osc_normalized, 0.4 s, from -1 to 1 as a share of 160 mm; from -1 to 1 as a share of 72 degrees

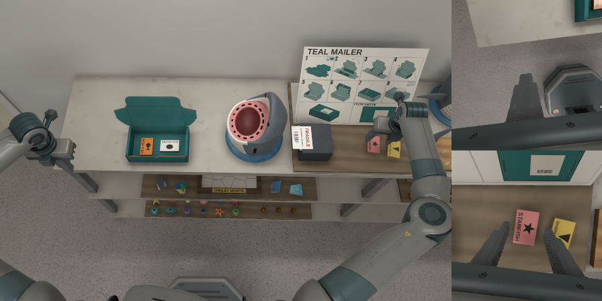R 685 -658 65, 17 -2 -98, -16 -99 0, 61. L 528 391 161, 0 0 -100, 1 -100 0, 0. Base. Camera 96 -105 1230, 42 0 -91, 0 -100 0

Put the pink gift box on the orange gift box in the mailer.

[0.000, 0.009, -0.186, 0.000, 0.000, 0.000, 0.04, 0.000, 0.000, 0.000, 0.000, 0.000, 0.000, 0.99, 0.000, 0.000, 0.000]
